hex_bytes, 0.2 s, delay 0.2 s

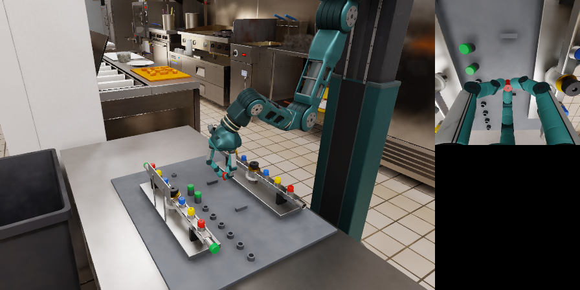R 25 474 841, 0 100 -1, 100 0 -1, 11, tips 0 -13 151, 12 7 151, -12 7 151. Base. Camera 571, 0 41 91, 100 0 0

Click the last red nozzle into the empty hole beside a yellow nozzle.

A2E7CC7A07F07FC9B2C32800800800800800800800800800800800800
